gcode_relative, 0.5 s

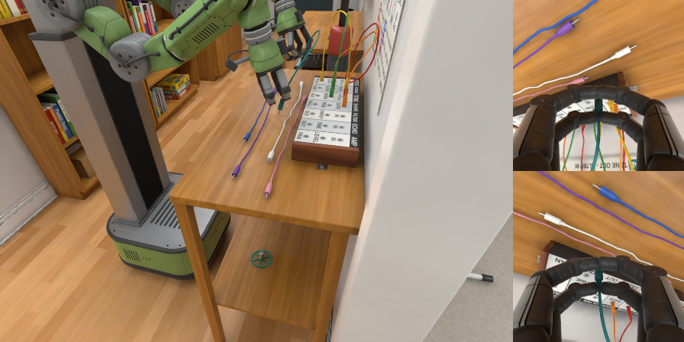R 533 -131 867, 24 10 -97, -47 88 -3, 0, tips 18 -5 131, 18 6 132, -18 9 131, -18 -8 131. L 535 183 870, 35 -17 -92, 43 90 0, 0, tips 19 4 131, 18 -5 131, -18 -8 131, -18 10 131. Base. Camera 687 -801 1183, -25 75 -61, 96 28 -4

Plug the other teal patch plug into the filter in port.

T1 G91 G1 X17.7 Y30.2 Z4.5 A3.3 B-6.4 C-12.3 S0.0
T2 G91 G1 X20.1 Y-1.6 Z7.5 A-8.8 B-10.3 C13.0 S0.0
